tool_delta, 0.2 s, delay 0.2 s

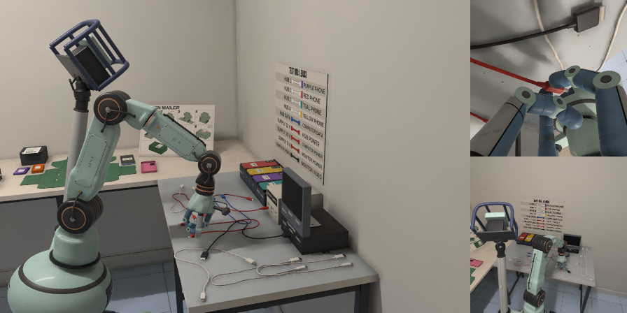R -143 673 1276, -21 97 -12, -83 -24 -51, 19, tips 0 28 101, 12 2 134, -12 3 134. Base. Camera 710, -1 30 95, 100 2 0

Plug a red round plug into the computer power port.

R533480466500508468485t500500500i489499494m511498494 B500500500
